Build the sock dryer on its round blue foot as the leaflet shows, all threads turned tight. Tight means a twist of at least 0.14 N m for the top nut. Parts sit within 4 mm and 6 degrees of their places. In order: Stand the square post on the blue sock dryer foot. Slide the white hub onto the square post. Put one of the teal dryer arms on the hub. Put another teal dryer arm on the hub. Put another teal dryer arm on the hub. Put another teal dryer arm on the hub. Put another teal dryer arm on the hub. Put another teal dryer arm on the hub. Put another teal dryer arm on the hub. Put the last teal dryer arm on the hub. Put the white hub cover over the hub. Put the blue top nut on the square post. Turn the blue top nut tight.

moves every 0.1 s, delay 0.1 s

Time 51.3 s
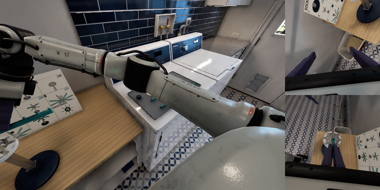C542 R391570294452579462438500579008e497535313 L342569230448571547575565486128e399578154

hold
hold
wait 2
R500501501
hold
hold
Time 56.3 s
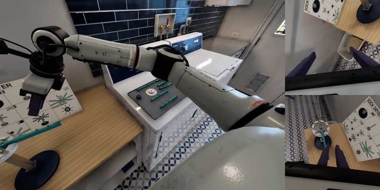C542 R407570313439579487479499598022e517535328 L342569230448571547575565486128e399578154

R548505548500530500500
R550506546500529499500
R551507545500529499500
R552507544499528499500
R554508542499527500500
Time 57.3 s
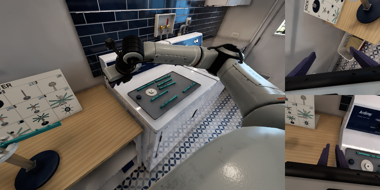C542 R469578363462578550580500560022e569537335 L342569230448571547575565486128e399578154

R561512532500526499500e529501492
R561512530500526499500e527500492
R562511529500526499500
R563513526500525499500
R563514525501525500500
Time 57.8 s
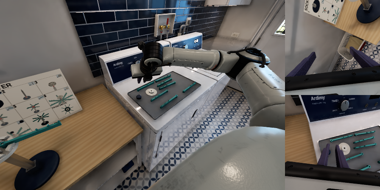C542 R501584378488578561598500520022e582538331 L342569230448571547575565486128e398578154

R564515522500526500500
R564514520500527499500
R564515518500526499500e515501491
R565517516500526500500e516500490
R566517514501527500500e513502491
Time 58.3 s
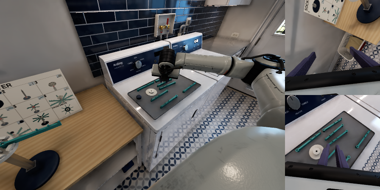C542 R536593390519578559595500470022e594540325 L342569230448571547575565486128e399578154

R565518510500527499500e510503493
R562517508500526500500
R556517506501524500500
R543513503501519500500
R527508501500512499500
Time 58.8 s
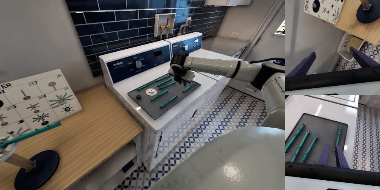C542 R570602395544578544570500429022e600542321 L342568230448571547575565486128e398578154

R513503500500506499500
R503501500
hold
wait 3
R499500501
hold
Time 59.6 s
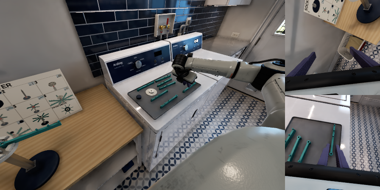C542 R575603395548577541564500423022e600542320 L342569230448571547575565486128e398578154

hold
hold
R506505505
R513510510
R516515512
R514518512
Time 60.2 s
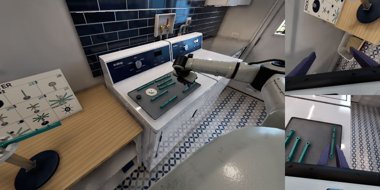C542 R578606397548578541564500423022e600543320 L342569230448571547575565486128e398578154

R508519507
R503518502
R500512500
R499506500
hold
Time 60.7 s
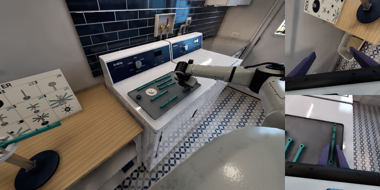C542 R582615400548577541564500423022e600545321 L342569230448571547575565486128e398578154

R500501500
R500500500500500500478
hold
R500500500
hold
hold
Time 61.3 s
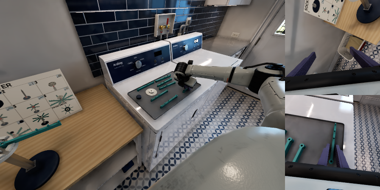C542 R581615401548577541564500423008e599545321 L342569230448571547575565486128e398578154

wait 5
R501501499
hold
hold
hold
R501495500
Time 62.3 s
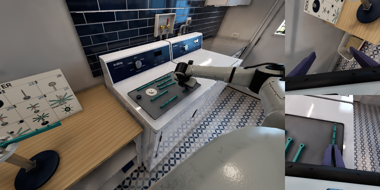C542 R582615400548577541564500423008e600545321 L342569230448571547575565486128e398578154

R500489500
R494480499500497500500
R486474498500494500500
R471475494500487500500
R456480490500480500500
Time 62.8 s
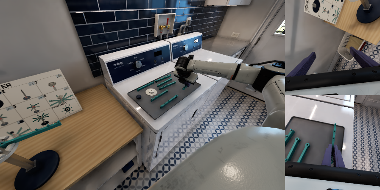C542 R577606399545578544570500428008e601543320 L342569230448571547575565486128e398578154

R444484488500475500500e501493500
R438487486499472500500
R435488485499471500500
R434489484500471501500
R434488484500471501500
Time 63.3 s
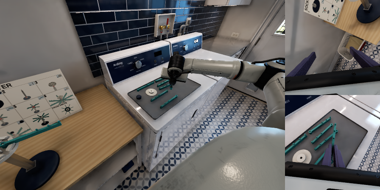C542 R541598391515578561597500477008e600541321 L342569230448571547575565486128e399578154

R434488483500470500500
R434487483500470500500e486496510
R435487482500471501500e485495510
R435488481499471501500e482498511
R435488480499470500500e479499512
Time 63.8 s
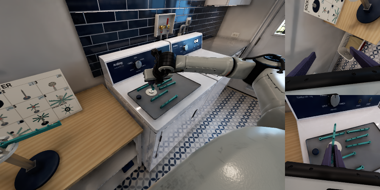C542 R508591382483578561596499528008e594540325 L342569230448571547575565486128e398578154

R435488480500471500500e476497513
R435487480500471501500e475497512
R436487479500470501500e471497512
R437488478500471501500e468495512
R437488478500471501500
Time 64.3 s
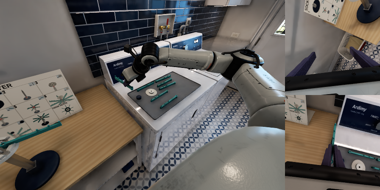C542 R472585370453578541566500575008e579539332 L342569230448571547575565486128e399578154

R437487478500470501500
R438487478500471501500
R439488478500471500500
R439487477501471500500
R440487478501471501500
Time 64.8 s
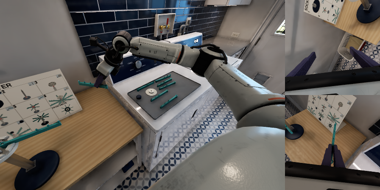C542 R433576357438578506509500600008e547537337 L342569230448571547575565486128e398578154

R447489480501474501500
R453491483501477501500
R462492486501482501500
R473494490501487500500
R485497495501493500500
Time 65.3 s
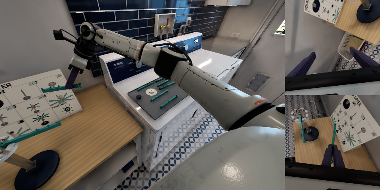C542 R411572348440578481471500596008e520535330 L342569230448571547575565486128e399578154

hold
R500500501500500500500
hold
hold
hold
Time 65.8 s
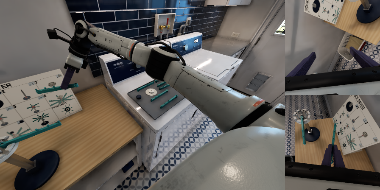C542 R408571347441578479467500594008e513534326 L342569230448571547575565486128e398578154

B499500505
B498500518
L500500499 B497500536
R499499498 L499500498 B495500550
B494500560
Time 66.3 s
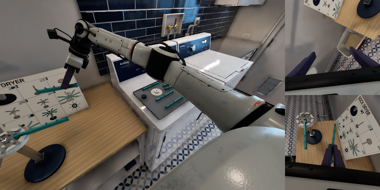C542 R408571347441578479467500594008e515534326 L342568230448571547575565486128e397578157

R499499499 L500500498 B493499564
B493499562
L501500500 B494500554
R500500501500500501500 B496500542
B498500527
